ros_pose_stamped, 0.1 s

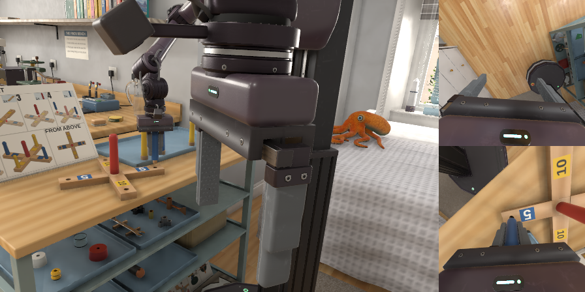R 258 -298 80, 0 0 -100, 100 -3 0, 22. L 375 520 284, 0 1 -100, 0 -100 -1, 110. Base. Camera 487 731 419, -39 -87 -29, -92 39 6
right_pose: {position: {x: 0.2582, y: -0.2976, z: 0.0803}, orientation: {x: -0.716, y: -0.698, z: 0.000, w: 0.001}}
right_gripper: {position: 0.0224}
left_pose: {position: {x: 0.3749, y: 0.5200, z: 0.2838}, orientation: {x: -1.000, y: 0.001, z: 0.000, w: 0.003}}
left_gripper: {position: 0.1100}
base: {forward: 0.0000, left: 0.0000, turn_left: 0.000}

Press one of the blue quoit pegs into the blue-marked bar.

right_pose: {position: {x: 0.2578, y: -0.2990, z: 0.0725}, orientation: {x: -0.716, y: -0.698, z: 0.000, w: 0.001}}
right_gripper: {position: 0.0004}
left_pose: {position: {x: 0.3748, y: 0.5200, z: 0.2838}, orientation: {x: -1.000, y: 0.001, z: 0.000, w: 0.004}}
base: {forward: -0.0001, left: 0.0000, turn_left: 0.000}
